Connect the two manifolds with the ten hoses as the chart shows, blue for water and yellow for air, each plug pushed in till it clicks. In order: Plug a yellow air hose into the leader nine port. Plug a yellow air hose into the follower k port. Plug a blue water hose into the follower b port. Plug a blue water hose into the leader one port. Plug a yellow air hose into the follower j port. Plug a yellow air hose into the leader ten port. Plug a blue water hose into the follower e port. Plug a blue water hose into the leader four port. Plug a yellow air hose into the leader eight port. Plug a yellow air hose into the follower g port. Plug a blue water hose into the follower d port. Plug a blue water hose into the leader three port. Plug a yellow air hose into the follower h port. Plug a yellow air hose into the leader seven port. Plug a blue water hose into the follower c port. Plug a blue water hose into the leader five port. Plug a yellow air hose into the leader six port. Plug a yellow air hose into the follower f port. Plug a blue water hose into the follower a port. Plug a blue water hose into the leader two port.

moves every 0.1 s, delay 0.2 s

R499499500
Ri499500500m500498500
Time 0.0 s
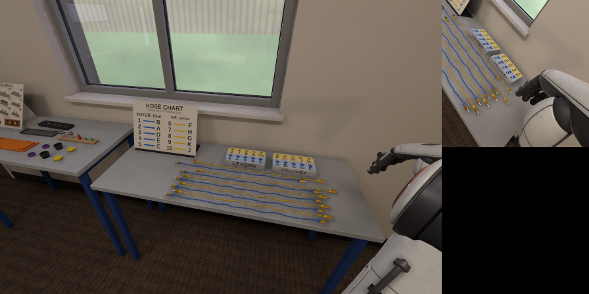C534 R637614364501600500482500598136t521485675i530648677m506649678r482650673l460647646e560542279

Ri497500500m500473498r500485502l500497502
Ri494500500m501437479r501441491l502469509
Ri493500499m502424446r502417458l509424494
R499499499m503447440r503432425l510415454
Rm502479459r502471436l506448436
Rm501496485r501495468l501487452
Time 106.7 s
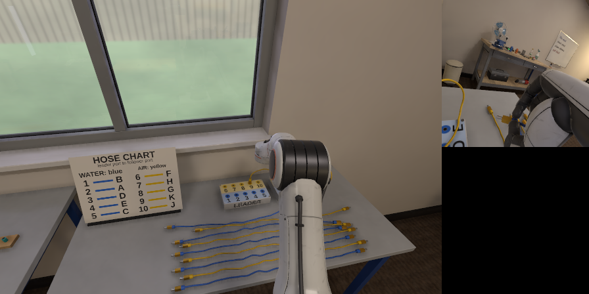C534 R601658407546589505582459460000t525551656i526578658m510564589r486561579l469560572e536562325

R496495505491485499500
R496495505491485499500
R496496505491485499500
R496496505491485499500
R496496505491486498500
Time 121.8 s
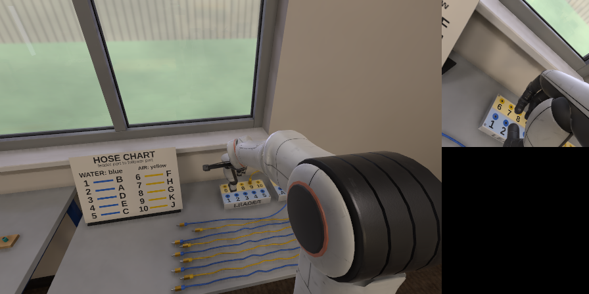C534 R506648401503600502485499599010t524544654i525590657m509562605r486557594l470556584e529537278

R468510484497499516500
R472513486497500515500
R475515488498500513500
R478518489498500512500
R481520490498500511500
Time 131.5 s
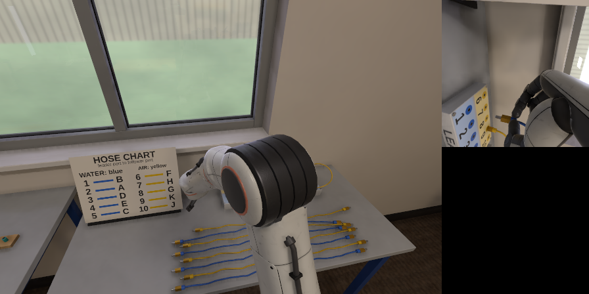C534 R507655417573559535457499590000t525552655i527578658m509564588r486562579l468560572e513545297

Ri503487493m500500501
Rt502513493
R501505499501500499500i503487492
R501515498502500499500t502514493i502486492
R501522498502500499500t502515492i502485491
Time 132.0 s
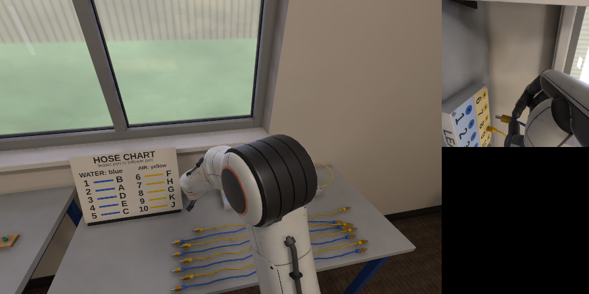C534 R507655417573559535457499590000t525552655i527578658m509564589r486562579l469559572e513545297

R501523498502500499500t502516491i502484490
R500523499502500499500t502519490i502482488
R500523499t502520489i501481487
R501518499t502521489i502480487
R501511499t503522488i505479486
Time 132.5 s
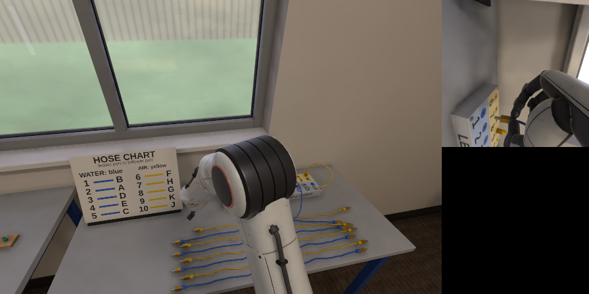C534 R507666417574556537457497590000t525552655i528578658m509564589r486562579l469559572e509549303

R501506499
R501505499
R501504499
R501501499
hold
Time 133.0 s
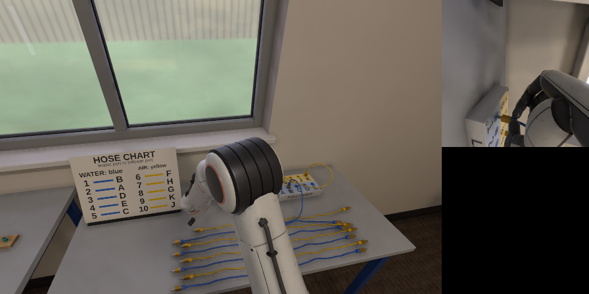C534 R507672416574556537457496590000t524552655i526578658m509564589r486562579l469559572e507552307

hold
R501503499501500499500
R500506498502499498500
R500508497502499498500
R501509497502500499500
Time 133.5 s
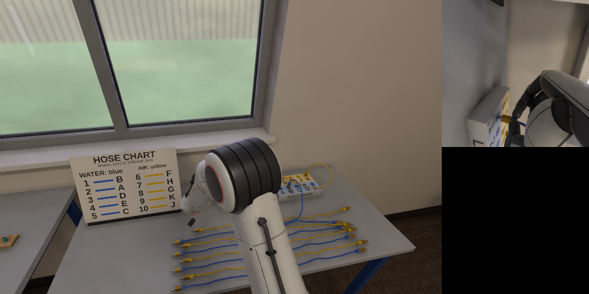C534 R507673417574556538457496590000t524552655i526578658m509564589r486562579l469559572e506553308

R501510497
R501511497500500499500
R502511496502500498500
R503511496502500498500
R503511498498500499500
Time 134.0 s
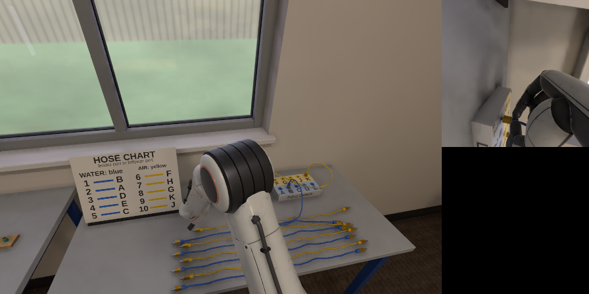C534 R506675416575553540456494590000t522552655i526579658m509564589r486562579l469559572e504555310

R503511499494500501500
R504511500493500502500
R505510499495500503500
R505507499498500501500
R504503499501500499500
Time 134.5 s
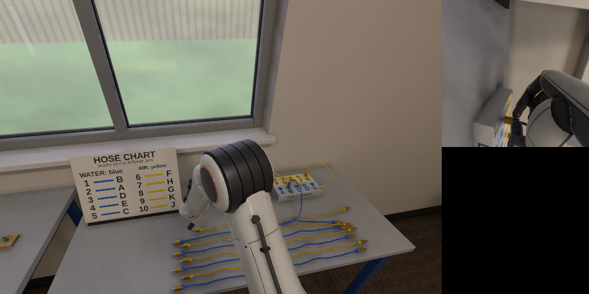C534 R506676417574555539456495590000t519553655i526580658m509564589r486562579l469559572e505555310

R504500499501500498500
R504497500
R503497500
hold
hold
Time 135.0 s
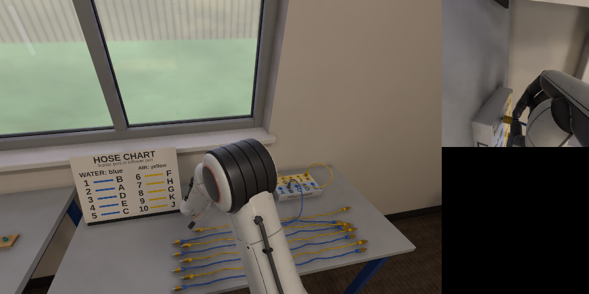C534 R507675416574555539456496590000t521552655i526579658m509564589r486562579l469559572e506554309

hold
Rt502511495i502488494
Rt500501500i500499500
Rt500499500i500501500
Rt500498500i500502500
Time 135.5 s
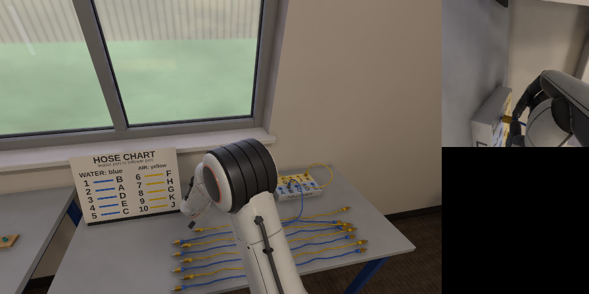C534 R507675416574555538456496590000t522552655i526579658m509564589r486562579l469559572e506554309

Rt500497500i500503500
R501499499t500497500i499503500
Rt501496500i499506499m500498506r500497504l501498505
Rt502498500i500504499m500497510r500498504l500498504
Ri500502499m500498511r500497509l501498508
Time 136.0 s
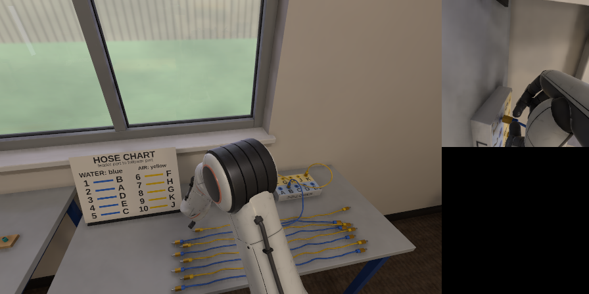C534 R507675416574555539456496590002t522550655i526581658m509564589r486562579l469559572e506554309

Rt501501500m500500504r500499506l501499505
R501497499m500500503
R502493500m500500503r500500503l500500502
R503489501500500501500r500500503l500500502
R503488501499500501500m499500503r500500503l500500502
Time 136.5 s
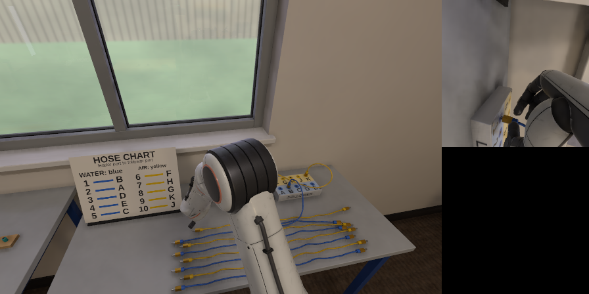C534 R507674416574555539456496590005t524548655i525586657m509562600r486558588l469556580e506554309

R502491500m499501503r500500503l501500502
Rr500499502l501500502
R501498500
Rr500499501l501499501
hold
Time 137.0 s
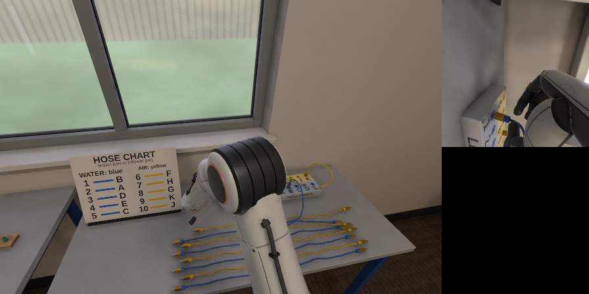C534 R508670417574556538456497590005t524548655i525586657m509562605r486558593l470556584e508551306

Rt500505500i500495500
hold
Rt500505500i501494500
Rt500504499i501494499
Ri501494499
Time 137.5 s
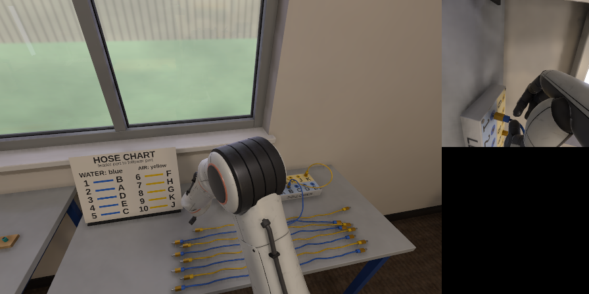C534 R508670417574556538456497590000t524552655i525583657m509562605r486557594l470555585e508551306

Rt500503500i500494500
Rt500503500i500495500
Rt500504500i500495499
Rt500505499i501494498
Rt500501499i500498499
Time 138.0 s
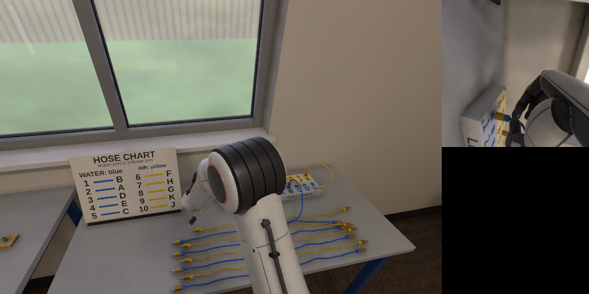C534 R508670417574556538456497590000t524555655i526576658m509562605r486557594l470555585e508551306

Rt502509495i502491495m500500498r500500498l500501498
Rt503517490i504483489m500500495r500500496l500500496
Rt504523486i505478485r500500496l501500496
Ri505479486m500500495r500500496l501501496
R501501499t503522487m500500496r500500496l501501496
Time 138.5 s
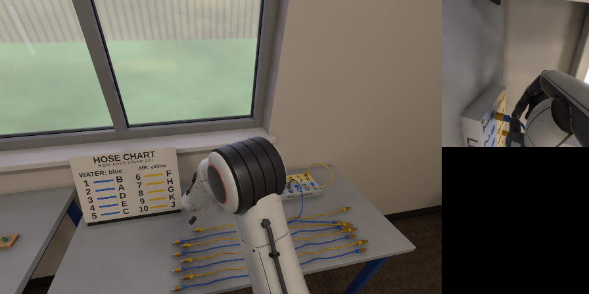C534 R508670417574556538456497590000t524556655i526575657m509562603r486557592l470556582e508551306

R501503499m500500496r500501496
R501505498m500500496r500501496l500501497
R501507498m500500496r500501496l500501497
R501510497m500500496r500501496l500501497
R501512496m500500496r499501497l500501497
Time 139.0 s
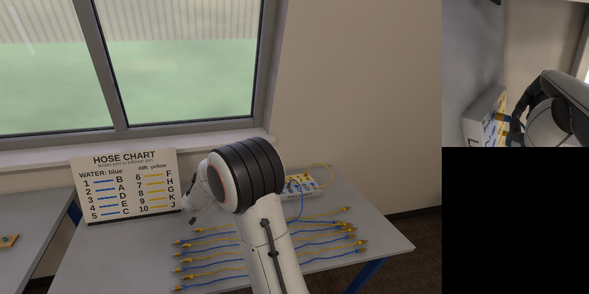C534 R507671417574556538456496590000t524557655i526574657m509562595r486558585l470557576e508552307

R502513497m500501497r499501497
R503511499m500502498r499502498l500501499
R503512499m500501498l500501499
R504513498r500502499
R505513497r500502499
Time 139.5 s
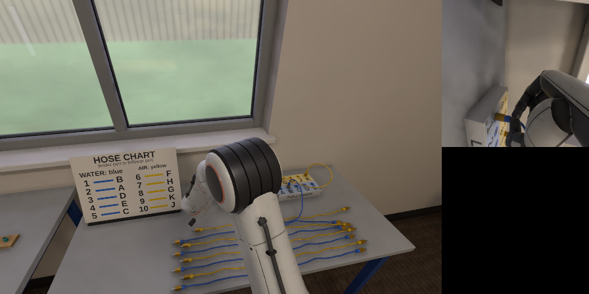C534 R507672418574556539456495590000t524556655i526574657m509563590r486559580l469559573e507553308

R504514495
R503514495
R502515496
R502512497
R502507498
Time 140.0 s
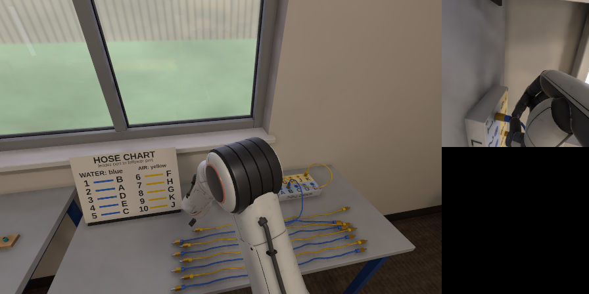C534 R507672417573556539457495590000t524557655i526574657m509564589r486561579l469559572e507552308

R502505499
R502504499
hold
hold
R502502498t503519489i504483488m500500502r500500501l501500501
R501499498t501507495i501495495m500500503r500497504l500500504
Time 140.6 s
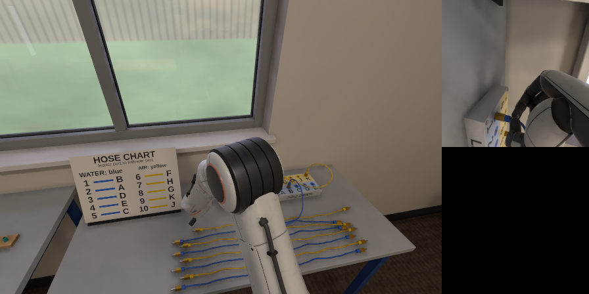C534 R508672417574556538456496590000t524557655i527574657m509564589r486561579l469559572e507552308

R498496497t500493499i499509499m500499509r500499507l501498507
R493492495t500488500i498514500m500498514r500498508l501497506
R486485492t500486501i498514501r500499505l500498504
R481480489t500493501i499507501m499500507r500500503l500499502
R482477488501501501500i500501500r500500503l500500502
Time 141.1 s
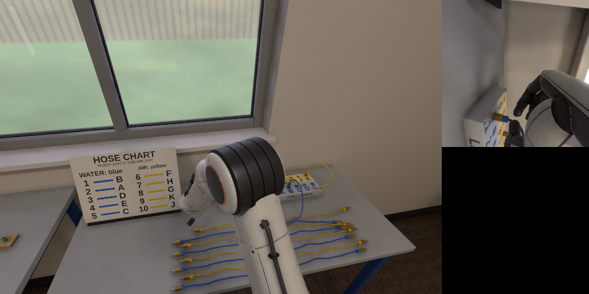C534 R505670416574556538456496590004t524548654i525586656m509561601r486558588l469557579e507551306

R488475489502502503500l501500502
R500471490504505507500r500500503l501500502
R513469490506509510500r500499502l501500502
R523475492507512511500r500499502
R529482495506514510500l500499502
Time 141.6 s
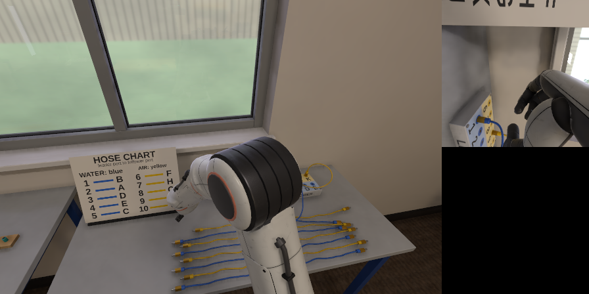C534 R500656410571559537461489592010t524544655i525590657m508562605r486558592l470556582e509546296

R532488498505515509500
R532491498505515509500
R532493498506515508500
R531494498506515508500l501500500
R530495498506515508500
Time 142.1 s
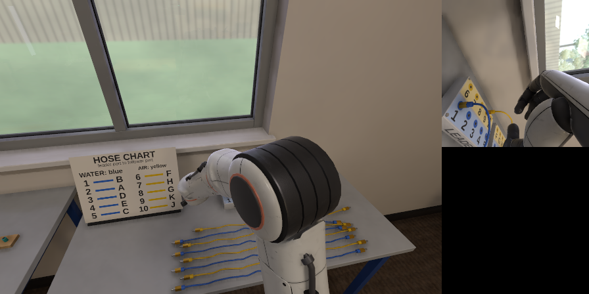C534 R515649407567569527490473596010t524544655i525590657m508562605r486557593l469555585e516541290

R530496498506515508500
R529497497506515507500
R528497497506515507500
R527497498507515507500
R527498498507515507500
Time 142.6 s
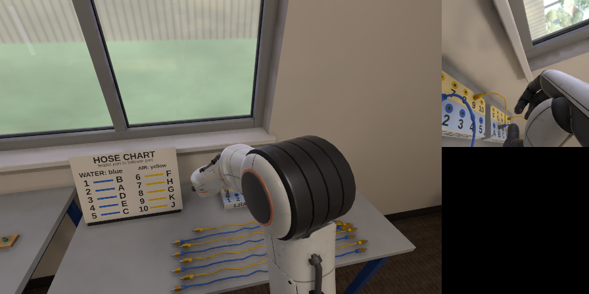C534 R531647406561577517522464591010t524544655i525590657m508562605r486557593l470555585e519541290

R528499497507515506500
R527499497507515506500
R525499498507515506500
R526499498507515506500
R526499497507515506500
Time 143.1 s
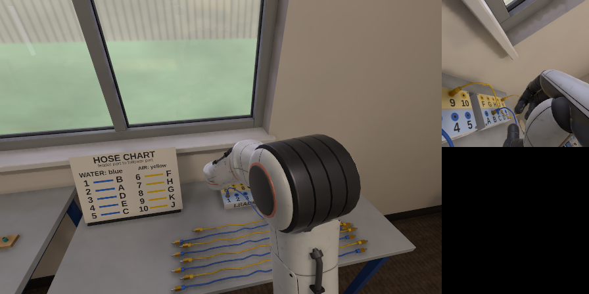C534 R545647405553584511551458575010t524544655i525590657m508562605r486557593l470555585e522541292

R526499497508515505500
R525499498508515505500
R525499497508515505500
R524499497508515504500
R524500497508515504500
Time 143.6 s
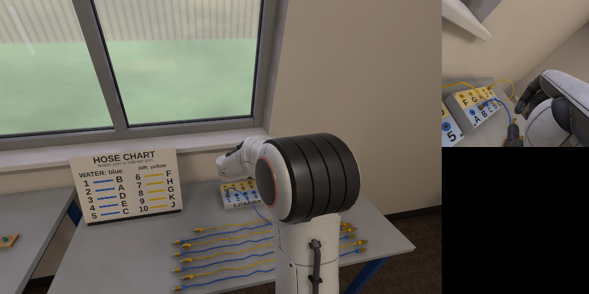C534 R559647404546589509575456550010t524544655i525590657m508562605r486557593l470555585e524542295

R525500498508515504500
R525499498508515504500
R524500497508516504500
R524500497508516503500
R524500498509515503500
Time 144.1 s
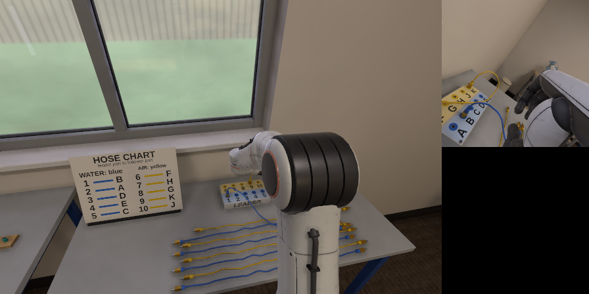C534 R572648403540591511589458520010t524544655i525590657m508562605r486557593l470555585e527544299

R524500497509515503500
R524501497508515502500
R524501498508515502500
R524502498508516502500
R524501498509516502500
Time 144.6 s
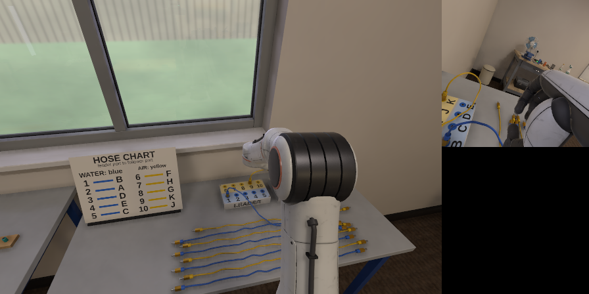C534 R585648402538591515592464486010t524544655i525590657m508562605r486557593l470555585e530546305

R524503497509515502500
R525503497508515501500
R525504497508516501500
R525505498508516501500
R525507498508516501500
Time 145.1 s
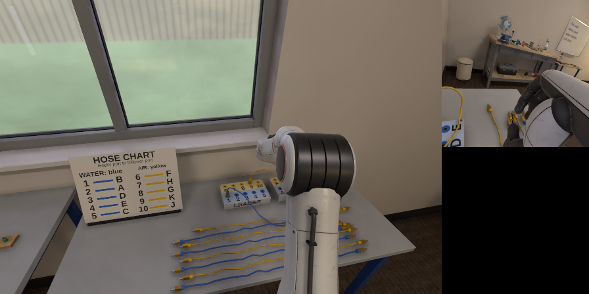C534 R598650401539590518585473454010t524544655i525590657m508562605r486557593l470555585e535550311

R525509498508515501500
R525511498508515500500
R525512497508516500500
R524515498507516500500
R525518498507516500500
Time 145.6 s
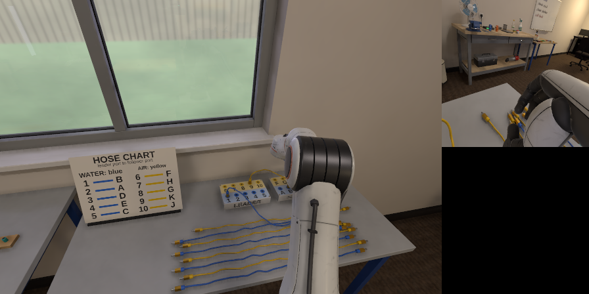C534 R612655401543588519567483427010t524544655i525590657m508562605r486557593l470555585e541557319

R525522498507517500500
R524525498507516500500
R523528499507516500500
R522530500507515500500
R519527501505510499500
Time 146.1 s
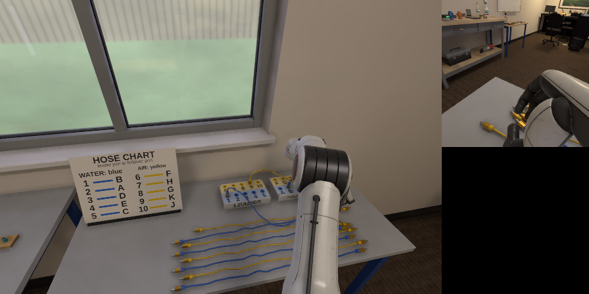C534 R625666400548586517543493410010t524544655i525590657m508562605r486557593l470555585e550569329

R514521500502505499500
R506510500501501500500
hold
R499498499
hold
